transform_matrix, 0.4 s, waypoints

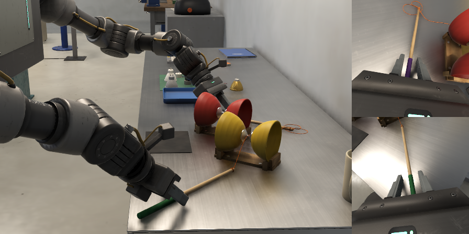R 516 -232 16, 45 56 -70, 78 -63 0, 40. L 648 312 16, 62 -35 -70, -49 -87 0, 32. Camera 580 -1082 460, -6 95 -31, 100 7 0
right matrix: 0.440 0.778 0.448 0.516 0.544 -0.628 0.557 -0.232 0.715 -0.001 -0.699 0.016; gripper: 0.040
left matrix: 0.616 -0.488 0.619 0.648 -0.342 -0.873 -0.348 0.312 0.710 0.003 -0.704 0.016; gripper: 0.032

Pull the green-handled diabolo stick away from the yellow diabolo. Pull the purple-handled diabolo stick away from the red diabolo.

right matrix: 0.440 0.778 0.448 0.516 0.543 -0.628 0.557 -0.232 0.715 -0.002 -0.699 0.021
left matrix: 0.616 -0.488 0.619 0.647 -0.342 -0.873 -0.348 0.311 0.710 0.003 -0.704 0.021; gripper: 0.040
